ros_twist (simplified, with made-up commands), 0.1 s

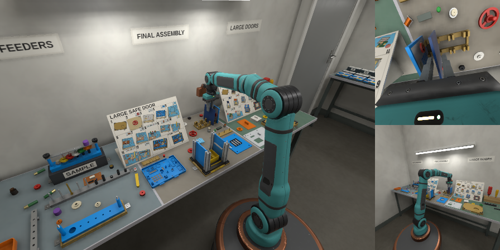R 680 -292 122, 1 0 -100, 23 97 0, 22. Base. Camera 13 672 771, 56 -61 -56, -73 -68 1

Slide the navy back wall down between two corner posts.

twist: {linear: {x: 0.000, y: 0.000, z: 0.000}, angular: {x: 0.00, y: 0.00, z: 0.00}}
gripper: {position: 0.000}
cmd_vel: {linear: {x: 0.000, y: 0.000}, angular: {z: 0.00}}
